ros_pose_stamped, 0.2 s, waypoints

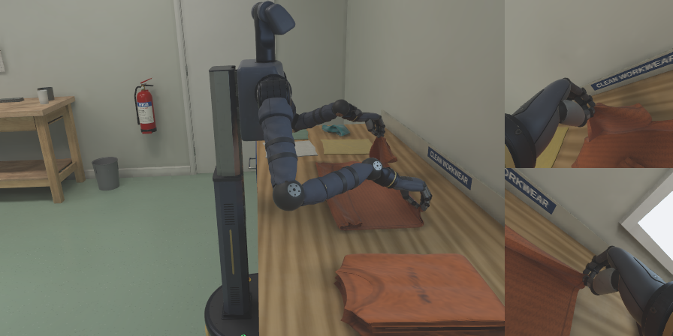R 544 -282 875, 37 0 -93, 93 0 37, 0, tips 16 43 122, 21 58 125, 4 56 124, -12 53 122, -28 55 109. L 540 217 980, 42 2 -91, -86 -31 -40, 0, tips 15 -44 122, 22 -57 125, 4 -52 124, -12 -51 122, -28 -53 109. Base. Camera 34 -1550 1490, -3 94 -34, 100 2 -4
right_pose: {position: {x: 0.5435, y: -0.2823, z: 0.8751}, orientation: {x: 0.692, y: 0.696, z: 0.135, w: 0.133}}
right_gripper: {position: 0.0000}
right_thumb: {thumb_x: 0.0159, thumb_y: 0.0434, thumb_z: 0.1222}
right_index: {index_x: 0.0205, index_y: 0.0579, index_z: 0.1250}
right_middle: {middle_x: 0.0040, middle_y: 0.0562, middle_z: 0.1243}
right_ring: {ring_x: -0.0124, ring_y: 0.0533, ring_z: 0.1218}
right_little: {little_x: -0.0276, little_y: 0.0553, little_z: 0.1091}
left_pose: {position: {x: 0.5402, y: 0.2169, z: 0.9805}, orientation: {x: -0.792, y: 0.572, z: -0.167, w: 0.135}}
left_gripper: {position: 0.0000}
left_thumb: {thumb_x: 0.0151, thumb_y: -0.0441, thumb_z: 0.1220}
left_index: {index_x: 0.0215, index_y: -0.0570, index_z: 0.1251}
left_middle: {middle_x: 0.0039, middle_y: -0.0524, middle_z: 0.1240}
left_ring: {ring_x: -0.0125, ring_y: -0.0511, ring_z: 0.1218}
left_little: {little_x: -0.0275, little_y: -0.0526, little_z: 0.1094}
base: {forward: 0.0000, left: 0.0000, turn_left: 0.000}

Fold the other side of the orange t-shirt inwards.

right_thumb: {thumb_x: 0.0169, thumb_y: 0.0502, thumb_z: 0.1190}
right_index: {index_x: 0.0202, index_y: 0.0511, index_z: 0.1227}
right_middle: {middle_x: 0.0041, middle_y: 0.0546, middle_z: 0.1235}
right_little: {little_x: -0.0275, little_y: 0.0553, little_z: 0.1091}
left_pose: {position: {x: 0.5401, y: 0.2169, z: 0.9805}, orientation: {x: -0.792, y: 0.572, z: -0.167, w: 0.135}}
left_thumb: {thumb_x: 0.0166, thumb_y: -0.0516, thumb_z: 0.1192}
left_index: {index_x: 0.0207, index_y: -0.0496, index_z: 0.1223}
left_middle: {middle_x: 0.0040, middle_y: -0.0522, middle_z: 0.1240}
left_ring: {ring_x: -0.0125, ring_y: -0.0518, ring_z: 0.1218}
left_little: {little_x: -0.0274, little_y: -0.0529, little_z: 0.1094}
